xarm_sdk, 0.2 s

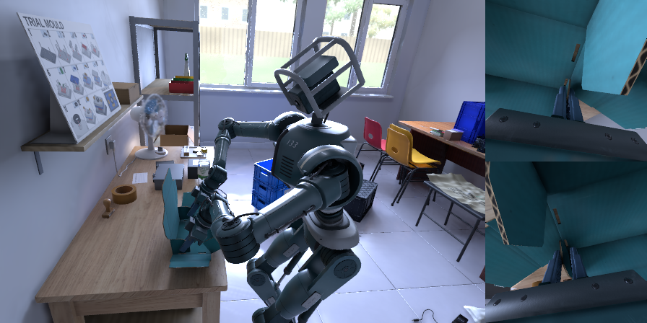R 465 -123 42, 53 2 -85, -1 100 1, 18. L 472 87 33, 55 1 -84, -1 100 0, 3. Base. Camera 370 893 703, -10 -92 -38, -99 9 6
right.set_servo_cartesian([464.9, -123.0, 42.3, 179.2, 31.7, -179.8])
right.set_gripper_position(138)
left.set_servo_cartesian([471.6, 86.7, 33.4, 179.9, 33.1, -179.6])
left.set_gripper_position(21)
base.move(0.0, 0.0, 0.0)

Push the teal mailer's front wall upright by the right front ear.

right.set_servo_cartesian([446.4, -123.5, 73.3, 178.3, 31.1, -183.3])
right.set_gripper_position(168)
left.set_servo_cartesian([471.2, 87.5, 28.6, 179.4, 32.4, -179.8])
left.set_gripper_position(33)
base.move(0.1, 0.1, 0.0)
